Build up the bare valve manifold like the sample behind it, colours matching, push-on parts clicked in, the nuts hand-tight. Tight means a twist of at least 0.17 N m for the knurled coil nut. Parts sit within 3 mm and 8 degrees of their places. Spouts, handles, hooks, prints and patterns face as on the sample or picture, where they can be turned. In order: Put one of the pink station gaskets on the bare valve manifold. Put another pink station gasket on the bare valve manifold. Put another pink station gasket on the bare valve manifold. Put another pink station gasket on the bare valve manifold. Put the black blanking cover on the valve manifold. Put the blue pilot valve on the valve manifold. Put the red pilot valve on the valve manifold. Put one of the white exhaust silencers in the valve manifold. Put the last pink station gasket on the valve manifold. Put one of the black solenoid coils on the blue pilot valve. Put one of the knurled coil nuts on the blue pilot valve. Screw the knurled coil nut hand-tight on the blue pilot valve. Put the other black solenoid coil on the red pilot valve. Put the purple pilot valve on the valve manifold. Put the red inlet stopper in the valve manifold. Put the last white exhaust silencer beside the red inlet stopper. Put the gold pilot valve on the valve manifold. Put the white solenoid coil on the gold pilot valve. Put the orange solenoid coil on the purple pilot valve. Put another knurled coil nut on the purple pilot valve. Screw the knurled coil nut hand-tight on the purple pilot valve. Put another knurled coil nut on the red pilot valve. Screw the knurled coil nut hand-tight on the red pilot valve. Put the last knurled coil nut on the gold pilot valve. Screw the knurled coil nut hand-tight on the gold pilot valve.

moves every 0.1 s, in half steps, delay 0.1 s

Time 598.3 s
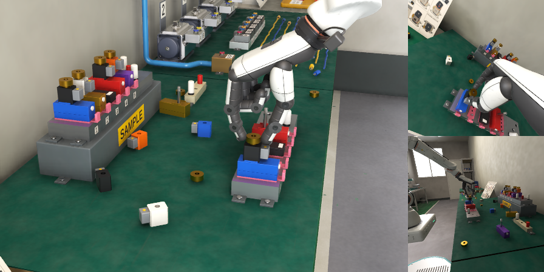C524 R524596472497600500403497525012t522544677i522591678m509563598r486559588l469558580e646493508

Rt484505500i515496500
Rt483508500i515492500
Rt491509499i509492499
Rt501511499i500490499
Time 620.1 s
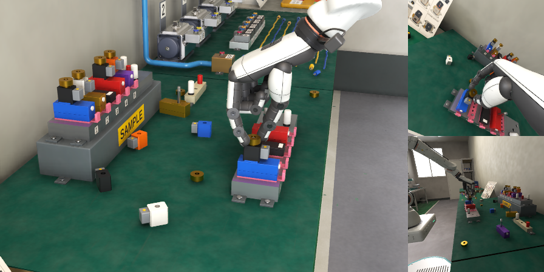C524 R524597472497600500403497524000t506554676i537582678m510563600r486559588l469558579e646493508

Rt513507498i493491496
R502500503t515508497i494491496
Rt516509497i495490496
Rt516510497i495490496
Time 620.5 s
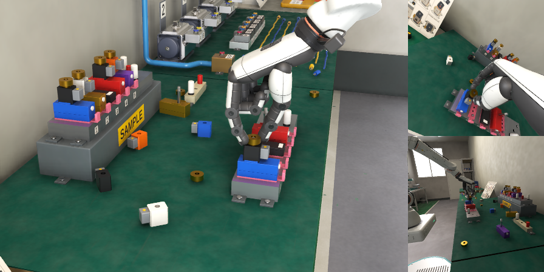C524 R524597471497600500403497524001t507551675i531585678m510563600r486559588l469558579e646493508

hold
Rt511508498i497492497
Rt510500500i499500499
Rt509493501i500506500
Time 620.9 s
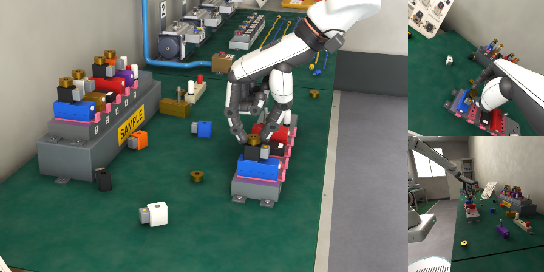C524 R523597471497600500403497523004t509550675i526586678m510563600r486559588l469558579e646493508

Ri499506500
Rt505495500i498504500
Rt503498500i497502500
Rt503499500i497501500
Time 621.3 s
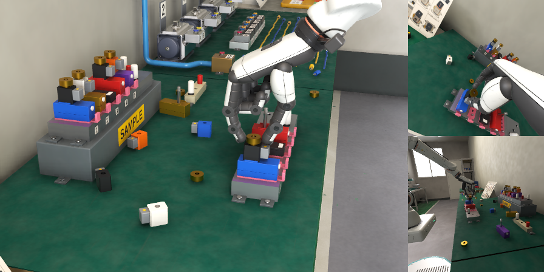C524 R524597472497600500403497524013t518543676i525592677m510563600r486559588l469558579e646493508

Rt499500500i501500500
Rt500500501i499499500m500500502r500499501l500500501
Rt502499501m499498505r500498505l501498504
Ri498499501m499499506
